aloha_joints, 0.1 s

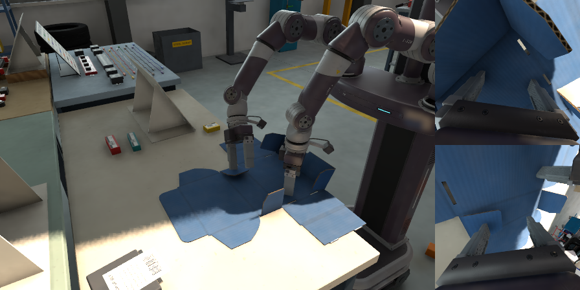R joints -1 64 4 75 63 39 -55, 606 -54 854, 23 56 -80, -16 83 53, 80. L joints -18 56 6 90 1 28 -34, 485 53 815, 0 -1 -100, 77 63 0, 93. Torso joints 703. Base. Camera 1014 622 1404, -37 -77 -52, -89 45 -3
[-0.307, 0.969, 0.108, 1.574, 0.012, 0.488, -0.588, 0.99, -0.021, 1.109, 0.068, 1.312, 1.091, 0.673, -0.960, 0.85, 0.703, 0.000, 0.000, 0.000]

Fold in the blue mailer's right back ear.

[-0.297, 0.987, 0.109, 1.560, 0.044, 0.491, -0.628, 1.00, -0.010, 1.105, 0.025, 1.300, 0.896, 0.665, -0.785, 0.85, 0.702, 0.000, 0.000, 0.000]
